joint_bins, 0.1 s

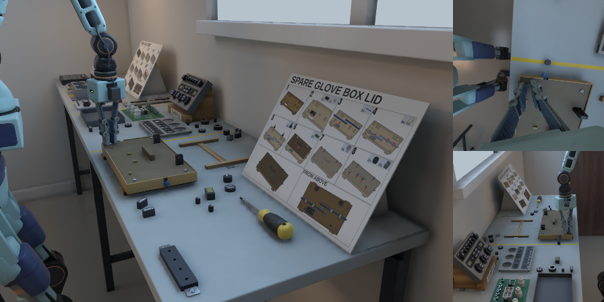R joints -5 21 1 139 7 22 -112, 333 46 58, -4 5 -100, 93 36 -2, 13. Torso joints 416. Base. Camera 143 -1171 422, 41 85 -33, 90 -44 -1

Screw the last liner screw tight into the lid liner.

134 129 135 128 120 128 92 24 128 128 128 128
